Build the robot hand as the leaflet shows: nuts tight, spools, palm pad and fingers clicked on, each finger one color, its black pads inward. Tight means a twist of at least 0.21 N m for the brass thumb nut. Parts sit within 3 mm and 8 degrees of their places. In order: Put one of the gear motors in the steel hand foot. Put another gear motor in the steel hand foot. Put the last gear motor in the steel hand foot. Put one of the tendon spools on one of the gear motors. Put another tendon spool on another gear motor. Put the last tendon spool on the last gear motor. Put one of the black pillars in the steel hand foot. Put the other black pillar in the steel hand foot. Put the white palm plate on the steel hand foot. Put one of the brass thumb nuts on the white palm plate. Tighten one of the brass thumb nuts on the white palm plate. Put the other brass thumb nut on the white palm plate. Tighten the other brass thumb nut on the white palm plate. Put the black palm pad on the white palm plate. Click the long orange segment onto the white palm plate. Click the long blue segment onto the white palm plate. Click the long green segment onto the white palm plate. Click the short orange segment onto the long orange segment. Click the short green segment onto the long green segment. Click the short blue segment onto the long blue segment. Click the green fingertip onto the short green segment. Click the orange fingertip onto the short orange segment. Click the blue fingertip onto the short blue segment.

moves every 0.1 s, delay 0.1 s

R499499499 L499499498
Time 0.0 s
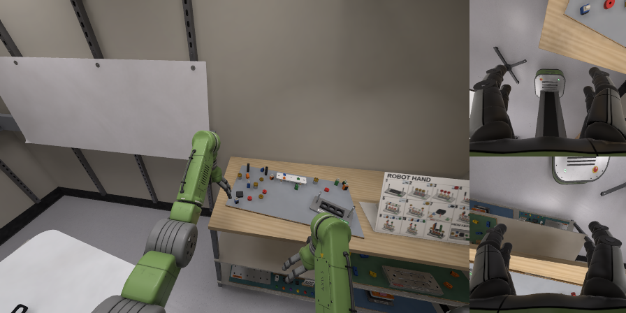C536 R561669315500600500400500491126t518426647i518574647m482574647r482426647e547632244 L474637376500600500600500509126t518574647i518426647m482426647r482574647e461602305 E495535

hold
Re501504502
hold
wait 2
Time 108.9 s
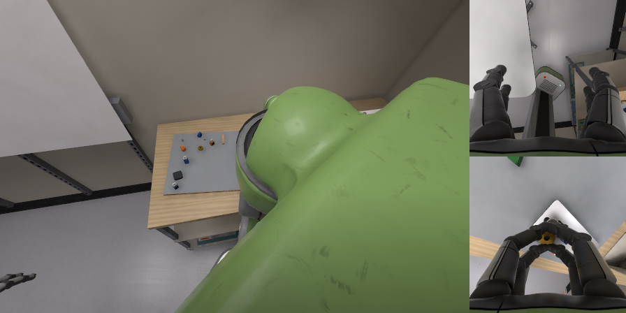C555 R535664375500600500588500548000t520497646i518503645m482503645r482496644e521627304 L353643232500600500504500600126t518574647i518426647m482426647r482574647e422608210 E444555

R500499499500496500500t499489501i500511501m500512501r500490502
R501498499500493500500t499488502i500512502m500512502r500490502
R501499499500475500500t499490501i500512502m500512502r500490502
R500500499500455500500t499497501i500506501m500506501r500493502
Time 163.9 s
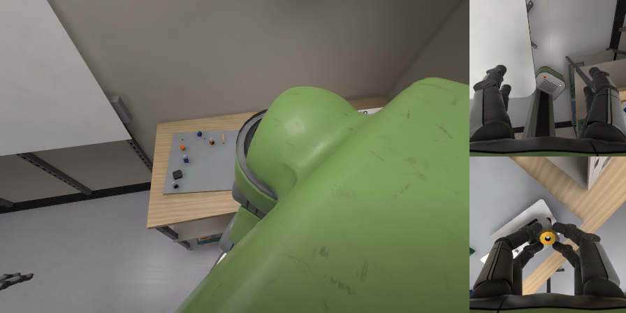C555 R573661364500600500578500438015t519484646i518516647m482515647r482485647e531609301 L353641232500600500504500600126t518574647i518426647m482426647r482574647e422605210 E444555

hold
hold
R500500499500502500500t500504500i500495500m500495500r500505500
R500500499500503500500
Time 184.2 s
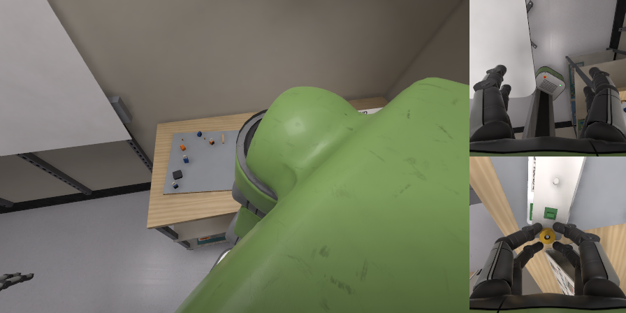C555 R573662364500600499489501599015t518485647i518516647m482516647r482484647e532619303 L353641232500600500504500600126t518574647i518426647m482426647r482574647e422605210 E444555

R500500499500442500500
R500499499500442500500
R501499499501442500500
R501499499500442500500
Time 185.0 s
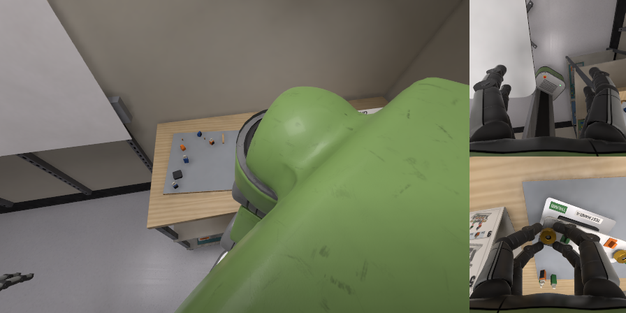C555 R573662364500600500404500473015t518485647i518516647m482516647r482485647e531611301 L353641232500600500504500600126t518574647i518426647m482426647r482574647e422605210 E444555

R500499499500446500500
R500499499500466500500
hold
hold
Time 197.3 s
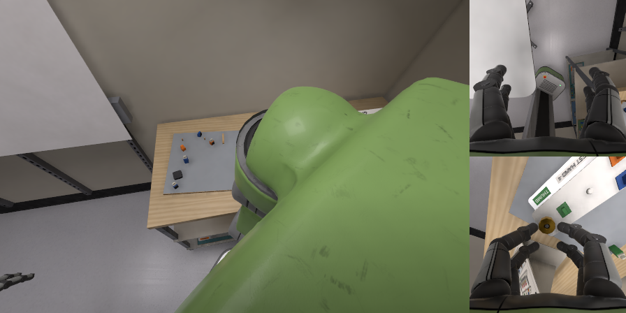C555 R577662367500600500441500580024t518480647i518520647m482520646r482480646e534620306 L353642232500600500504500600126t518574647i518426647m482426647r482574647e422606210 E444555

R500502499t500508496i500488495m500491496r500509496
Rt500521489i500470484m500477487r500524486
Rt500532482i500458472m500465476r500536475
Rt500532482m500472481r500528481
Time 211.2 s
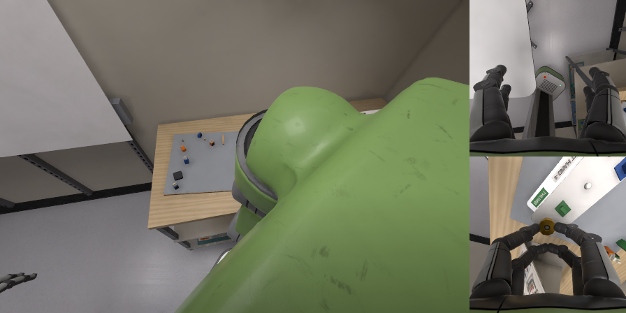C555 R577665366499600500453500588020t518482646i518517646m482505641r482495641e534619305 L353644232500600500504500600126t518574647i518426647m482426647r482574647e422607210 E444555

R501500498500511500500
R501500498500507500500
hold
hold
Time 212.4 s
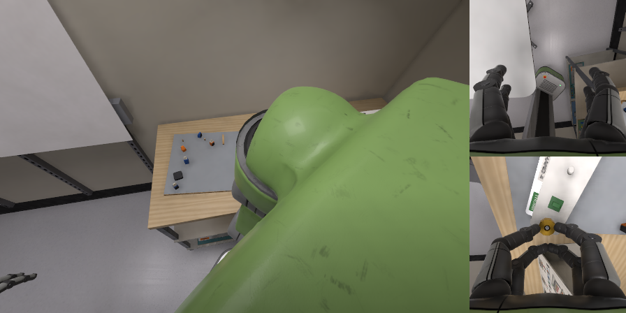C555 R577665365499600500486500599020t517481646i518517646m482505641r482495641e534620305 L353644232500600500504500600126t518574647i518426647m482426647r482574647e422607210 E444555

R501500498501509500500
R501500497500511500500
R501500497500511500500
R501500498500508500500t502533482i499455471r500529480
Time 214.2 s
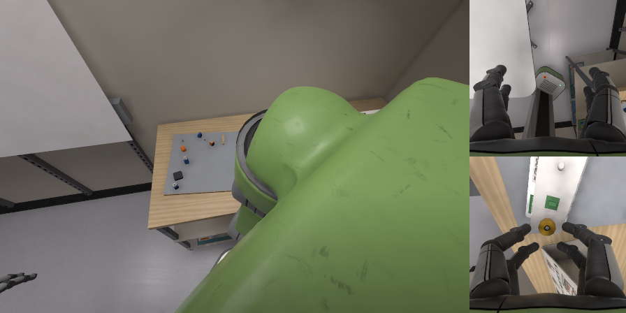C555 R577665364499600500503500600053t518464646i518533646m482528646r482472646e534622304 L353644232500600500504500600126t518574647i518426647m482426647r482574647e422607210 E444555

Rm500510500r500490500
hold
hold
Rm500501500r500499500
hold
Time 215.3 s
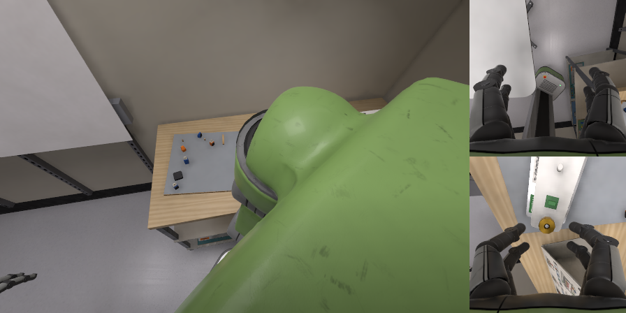C555 R577662364500600500502500600068t519458646i518542647m482541646r482459646e534620304 L353644232500600500504500600126t518574647i518426647m482426647r482574647e422607210 E444555

R485494509500492498500
R468497514500486497500
R451497516501480495500
R440499515501477494500
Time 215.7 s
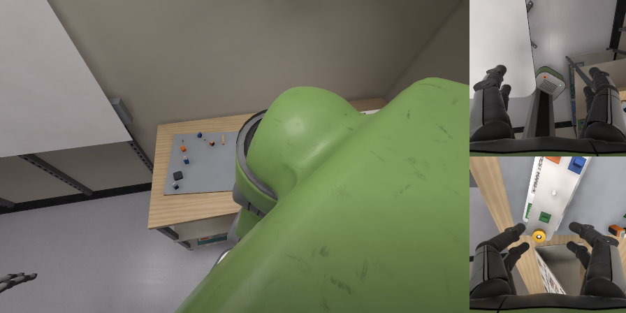C555 R564660370505600501482500598068t519458646i518542647m482541646r482459646e528620304 L353643232500600500504500600126t518574647i518426647m482426647r482574647e422607210 E444555

R434500513502475495500
R431499510502475495500
R430500507503475495500
R428502505504475496500
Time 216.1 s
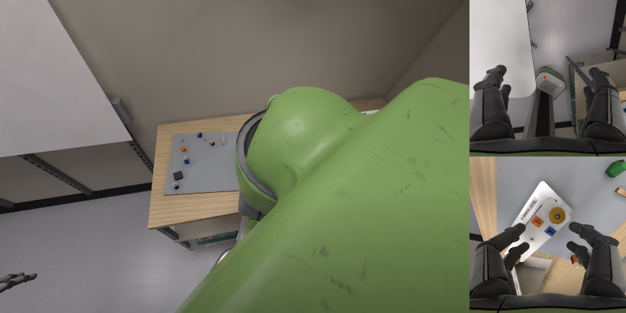C555 R535660375513599507448501585068t519458646i518542647m482541646r482459646e519623298 L354644232500600500504500600126t518574647i518426647m482426647r482574647e423607210 E444555

R427504503504474497500
R427507501504475497500
R426510498504475497500
R426511495505475497500
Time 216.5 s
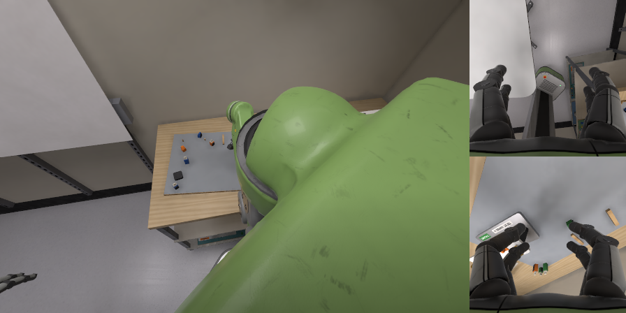C555 R504663376515597518420501560068t519458646i518542647m482541646r482459646e512627294 L354644232500600500504500600126t518574647i518426647m482426647r482574647e423607210 E444555

R427510493506475498500
R428510491506474499500
R430510488506474500500
R431510486506474500500
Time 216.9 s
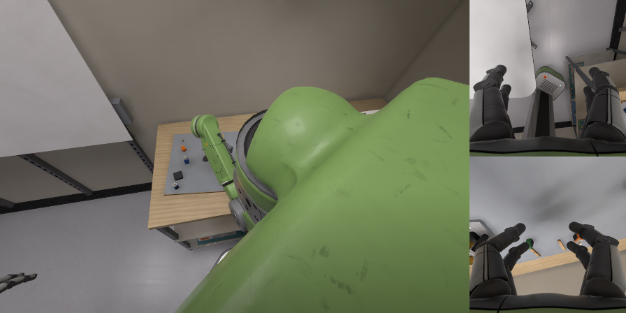C555 R473667373510595531404501527068t519458646i518542647m482541646r482458646e508631292 L354644232500600500504500600126t518574647i518426647m482426647r482574647e423607210 E444555

R433510484506475501500
R435510483506475501500
R438510481506475502500
R442510479506475502500
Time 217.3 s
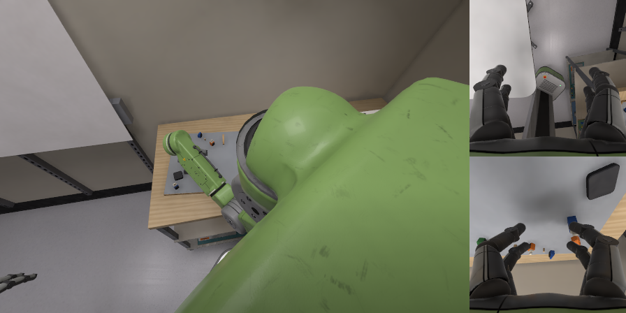C555 R444672365497591540400501490068t519457646i518542647m482541646r482458646e503633291 L354644232500600500504500600126t518574647i518426647m482426647r482574647e423607210 E444555

R450511479505477503500
R466511482504482503500
R481510486503488502500
R493506493
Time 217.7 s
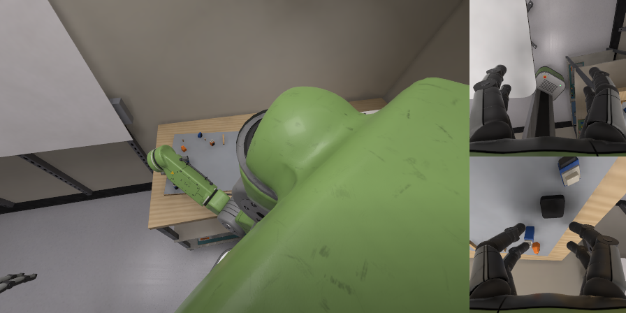C555 R428676358484589544407501464068t519457646i518542647m482541646r482458646e502635289 L354644232500600500504500600126t518574647i518426647m482426647r482574647e423607210 E444555

R499502498500498501500
hold
hold
hold
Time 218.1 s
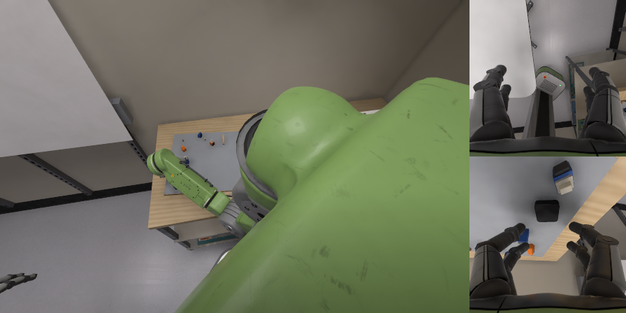C555 R427677357483589543407500463068t519457646i518542647m482541646r482458646e502635289 L354644232500600500504500600126t518574647i518426647m482426647r482574647e423607210 E444555

R501499500
R501499501
hold
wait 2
R502509499t500506500i500494500m500494500r500506500
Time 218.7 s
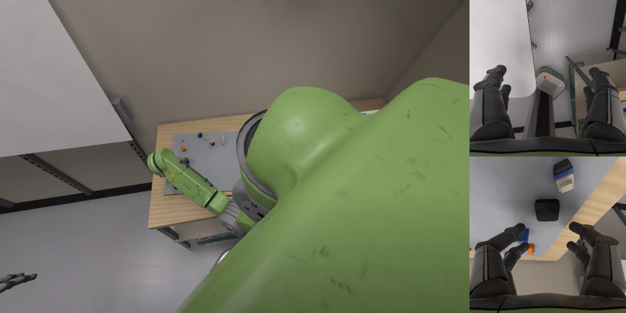C555 R427677358483589543407500463068t519457646i518542647m482541646r482458646e502635289 L354644232500600500504500600126t518574647i518426647m482426647r482574647e423607210 E444555

R502518498500500501500t500512500i500489500m500489500r500511500
R502519498t500512500i500488500m500488500r500512500
R501513499t500512500i500488500m500488500r500512500
R501507499t500511500i500488500m500488500r500512500
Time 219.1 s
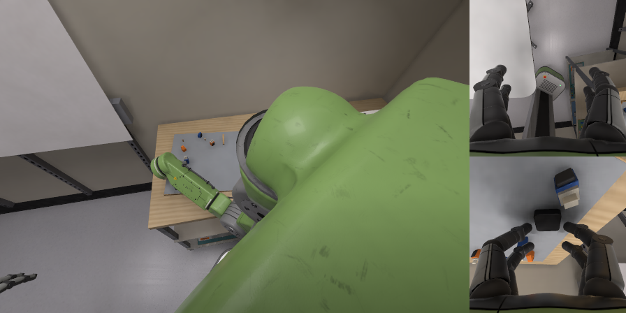C555 R427684357482588543407500463043t519471646i518530647m482529646r482471646e503636288 L354644232500600500504500600126t518574647i518426647m482426647r482574647e423607210 E444555

R501503499t500504499i500494499m500494499r500506499
Rt500509497i500486495m500488496r500512496
Rt500515495i500477492m500482493r500519493
Rt500516494i500476491m500483493r500518493
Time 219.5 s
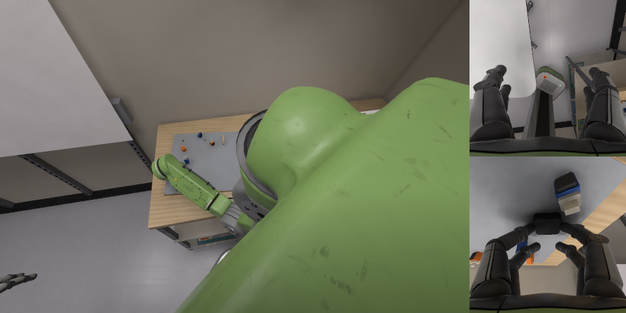C555 R427685357482588543407499463037t518474646i518526646m482515643r482486643e503637288 L354644232500600500504500600126t518574647i518426647m482426647r482574647e423607210 E444555

Rt500519494i500474491m500486495r500514495
R502498500t500519494m500493498r500506498
R501490500m500495499
R500480501i500473491
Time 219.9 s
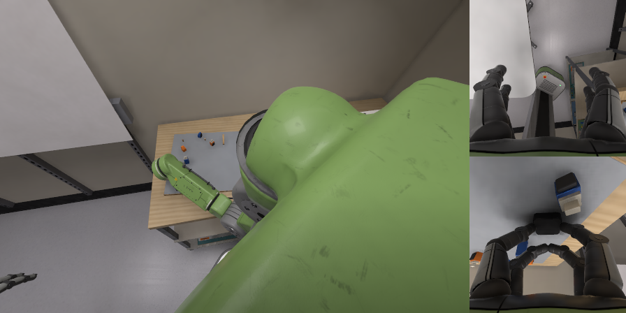C555 R428683357482588543407500463036t518474646i518526646m482506640r482494640e503636288 L354644232500600500504500600126t518574647i518426647m482426647r482574647e423607210 E444555

R498474509500498500500
R499474519500496500500
R509475528500494500500
R524478532500491500500
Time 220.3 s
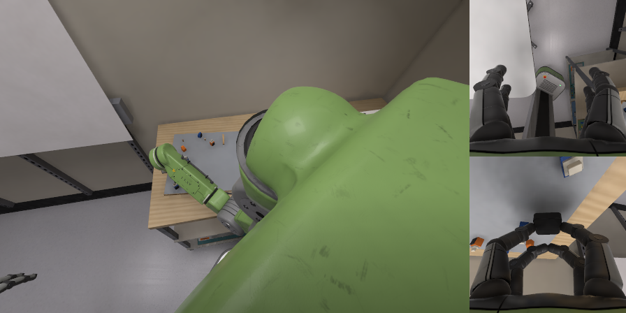C555 R427674363480588542409499459036t518475646i518526646m482506640r482494640e501635291 L354644232500600500504500600126t518574647i518426647m482426647r482574647e423607210 E444555

R537482532500489500500
R545488529500489500500
R551491525500489500500
R555491523501489500500
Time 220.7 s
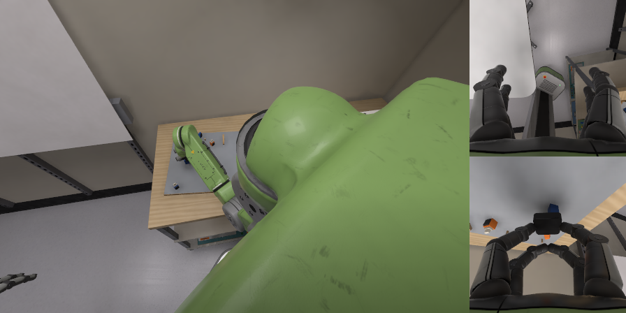C555 R446667377473589538418499443036t518474646i518526646m482506640r482494640e506633293 L354644232500600500504500600126t518574647i518426647m482426647r482574647e423607209 E444555

R559491522501489499500
R562491520500489499500
R565492516500488499500
R568492514500488499500
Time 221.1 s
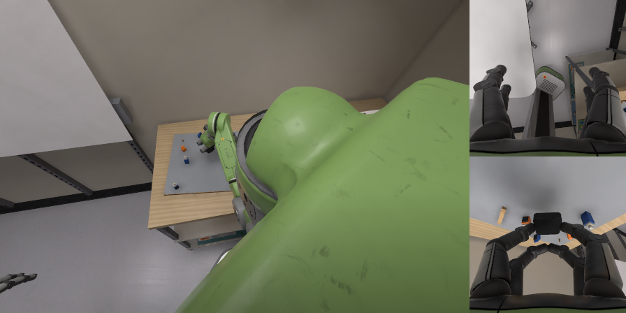C555 R468664385467588534427499432036t518474646i518526646m482506640r482494640e511633294 L354644232500600500504500600126t518574647i518426647m482426647r482574647e423607210 E444555

R570492511500489499500
R572491508500489500500
R572492503500489499500
R571492499500489499500
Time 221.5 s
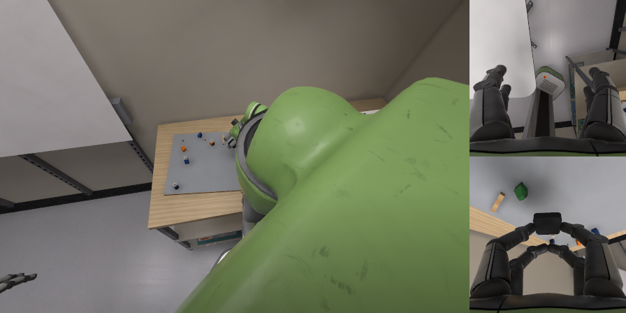C555 R502660389461588527442499419036t518474646i518526646m482506640r482494640e518629299 L354644232500600500504500600126t518574647i518426647m482426647r482574647e423607209 E444555

R569491496500488499500
R568492492500488499500
R566494487499489499500
R562497482499489499500
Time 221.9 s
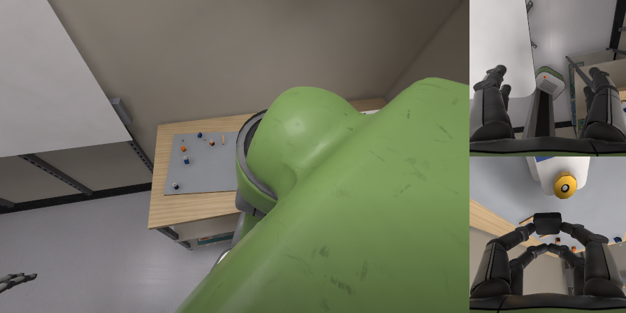C555 R531657386457588521456500410036t518474646i518526646m482506640r482494640e528623305 L353644232500600500504500600126t518574647i518426647m482426647r482574647e423607209 E444555

R555500476499489499500
R546502472499489499500
R529503470499492499500
R514502472499495499500
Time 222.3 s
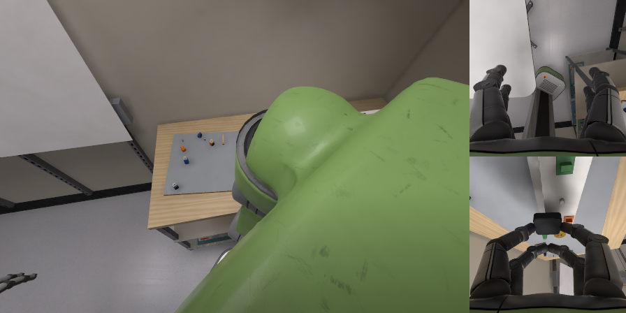C555 R550657375454588514470500405036t518474646i518526646m482506640r482494640e534617304 L353643232500600500504500600126t518574647i518426647m482426647r482574647e422607209 E444555

R504501483499497499500
R500500493
hold
R500500500
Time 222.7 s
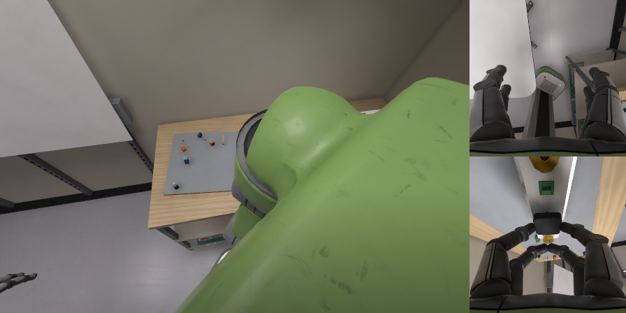C555 R551658371455588513472499404036t518474646i518526646m482506640r482494640e534616303 L353644232500600500504500600126t518574647i518426647m482426647r482574647e423607210 E444555

hold
hold
R501500498
hold
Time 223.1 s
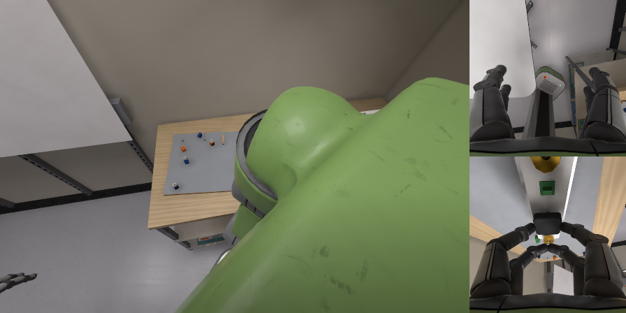C555 R551658371455588512472499404036t518474646i518526646m482506640r482494640e533616302 L353643232500600500504500600126t518574647i518426647m482426647r482574647e422607210 E444555

hold
hold
R500504499
R501508498
R501509498
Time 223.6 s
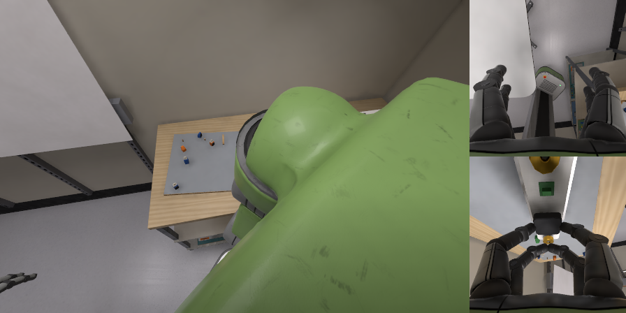C555 R551659370455588512472499404036t518474646i518526646m482506640r482494640e533617302 L353644232500600500504500600126t518574647i518426647m482426647r482574647e423607210 E444555

R501507499
R500506499
R500504499
R500503499
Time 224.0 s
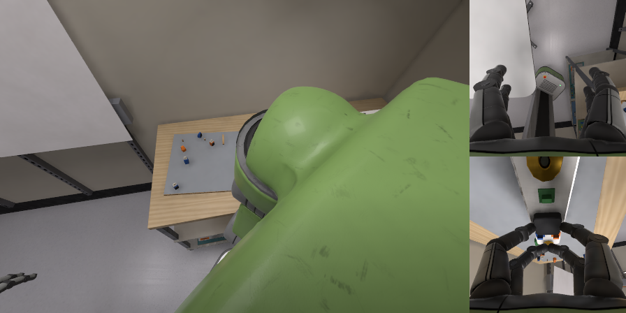C555 R551663370455588512472499404036t518474646i518526646m482506640r482494640e533619302 L353644232500600500504500600126t518574647i518426647m482426647r482574647e422607210 E444555

R501503499
R501503498500501500500
hold
R501499499500500500500
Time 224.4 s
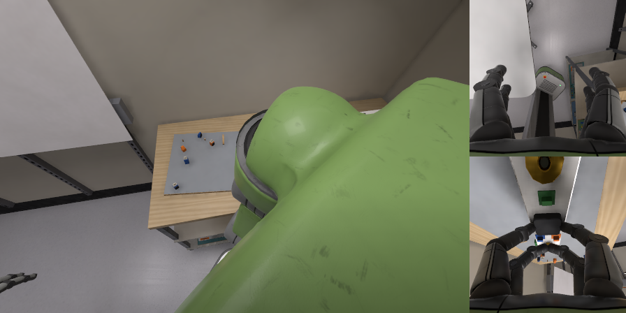C555 R551663371455588513471499404036t518474646i518526646m482506640r482494640e533620302 L353644232500600500504500600126t518574647i518426647m482426647r482574647e423607210 E444555

R501495499
hold
hold
hold
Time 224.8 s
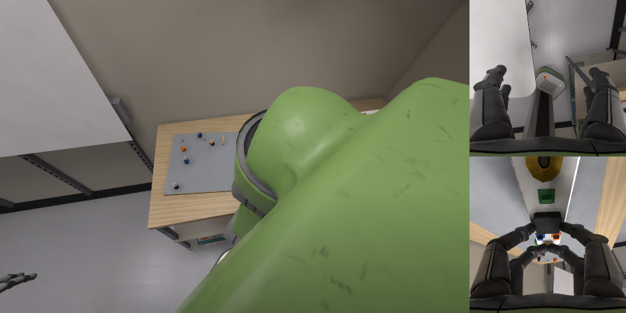C555 R551662370455588512472499404035t518475646i518526646m482506640r482494640e533619302 L353643232500600500504500600126t518574647i518426647m482426647r482574647e423607209 E444555

Rt500514496i499479494m500497499r500504499
R500499499t500505499i500493499m500499500r500501500
R500501498t500495501i500503501m500501500r500499500
R501500499t500493502i500506501m500501500
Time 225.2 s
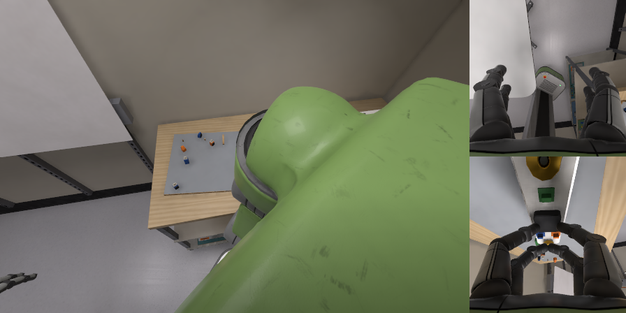C555 R551662371455588513472500404025t518480645i518522646m482507641r482493641e533619303 L353644232500600500504500600126t518574647i518426647m482426647r482574647e423607210 E444555

R501496500t500492501i500508501m500502500r500498500
R500491500t500494501i500506500m500502500r500498500
R500487499t500493500i500507500m500511502r500489502
R500487498t500491500i500509500m500521504r500479504
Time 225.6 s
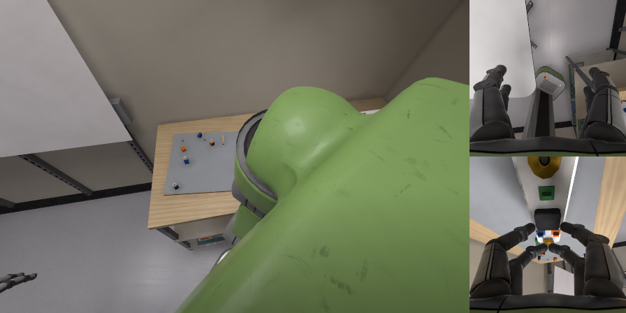C555 R551659370455588513472499404041t518472646i518529647m482509641r482491641e533617302 L353644232500600500504500600126t518574647i518426647m482426647r482574647e422607209 E444555

R500488498t500494500i500506500m500521504r500479504
R500489499i500502500m500516503r500484503
R501493499
Rm500505501r500496501
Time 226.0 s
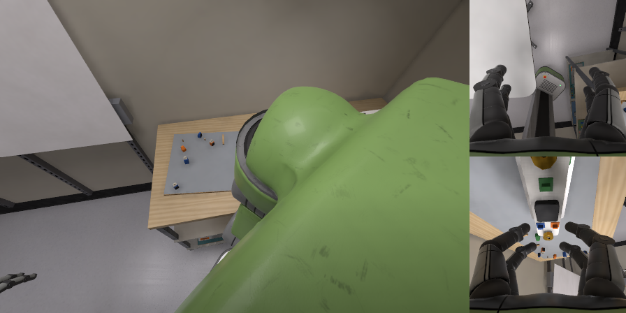C555 R551654371455588513472499404055t518465646i518536647m482531646r482468646e533614303 L353644232500600500504500600126t518574647i518426647m482426647r482574647e423607210 E444555

Rr500498501
hold
Rr500499500 B500500501
B497496511
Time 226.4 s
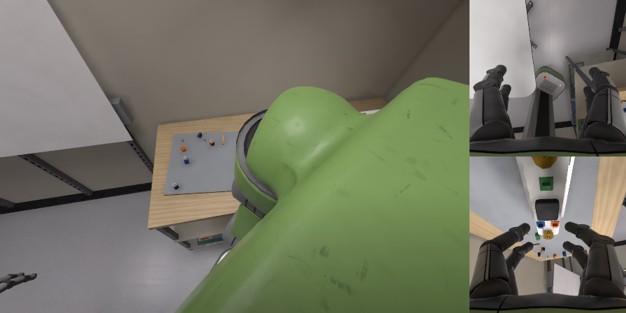C555 R551654370455588513472499404054t518465646i518535647m482535646r482466647e533614302 L353644232500600500504500600126t518574647i518426647m482426647r482574647e422607210 E444555

B492489528
B488483543
B487481546
B489484538
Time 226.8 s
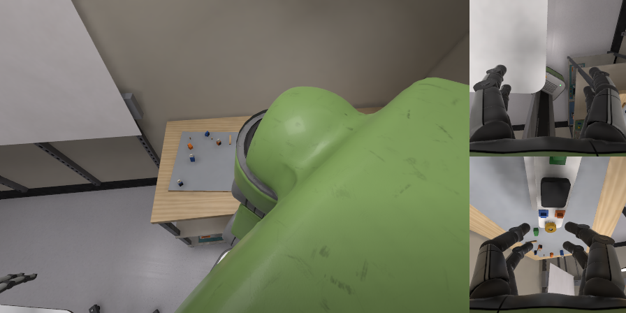C555 R552654370455589513472499404054t518465646i518535647m482535646r482465646e535614302 L354644232500600500504500600126t518574647i518426647m482426647r482574647e422607211 E444555

B494491522
hold
hold
hold
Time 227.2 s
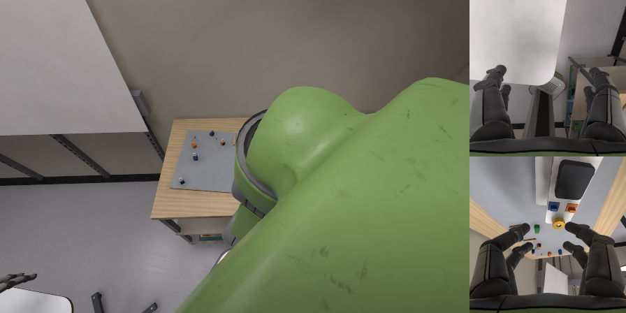C555 R550654370455588512472499404054t518465646i518535647m482535646r482465646e532614302 L353643231500600500504500600126t518574647i518426647m482426647r482574647e421607209 E444555

hold
hold
hold
hold
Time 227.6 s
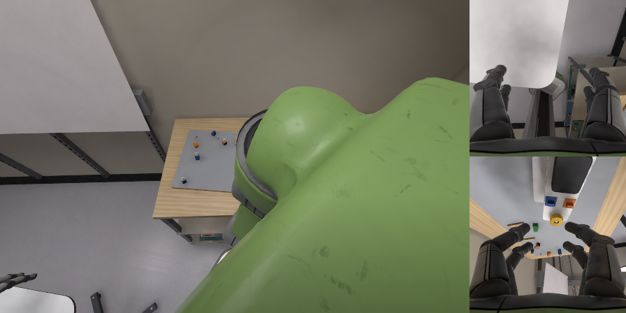C555 R551654370455588513472499404054t518465646i518535647m482535646r482465646e534614303 L354643232500600500504500600126t518574647i518426647m482426647r482574647e423607210 E444555

hold
hold
R502502502500506499500i500499500m500499500r500501500
R508505506500515499500t500502500i500496500m500496500r500504500
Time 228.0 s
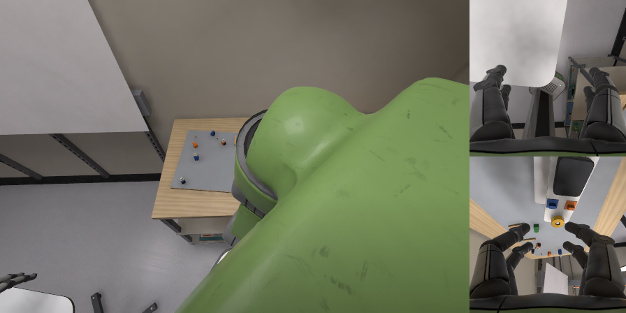C555 R551654371455588513471499404054t518465646i518535647m482535646r482465646e533614302 L353644232500600500504500600126t518574647i518426647m482426647r482574647e422607210 E444555

R516507512499527498500t500506499i500490498m500490498r500510498
R523508519498537497500t500501500i500497500m500498500r500502500
R526508523498544497500i500503501m500503501r500497501
R527507524498547497500i500505501
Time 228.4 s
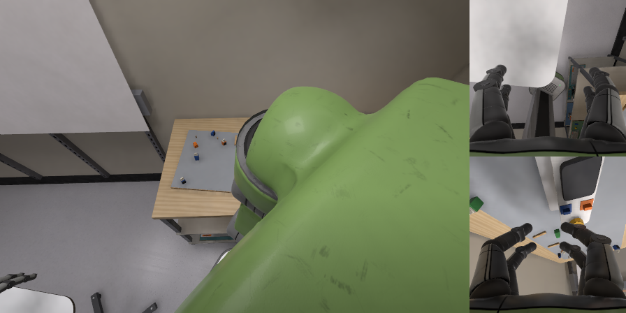C555 R560658379470591530427498432047t518467646i518531646m482531646r482469646e534625303 L353643232500600500504500600126t518574647i518426647m482426647r482574647e422607210 E444555

R527507523497547497500r500497500
R527507523497547498500
R529507522497547498500
R530507522497547499500
